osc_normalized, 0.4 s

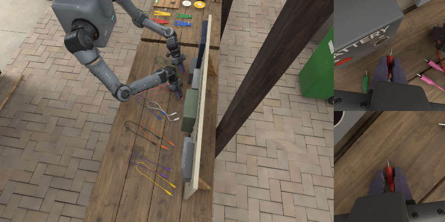R 531 -119 18, 40 -30 -87, -60 -80 0, 21. L 527 57 88, 43 -35 -83, -63 -77 0, 12. Base. Camera 560 -910 1242, -7 47 -88, 99 15 0

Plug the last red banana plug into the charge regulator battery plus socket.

[0.000, 0.000, 0.002, 0.000, 0.000, 0.000, 0.98, 0.000, 0.000, 0.000, 0.000, 0.000, 0.000, 0.99, 0.000, 0.000, 0.000]
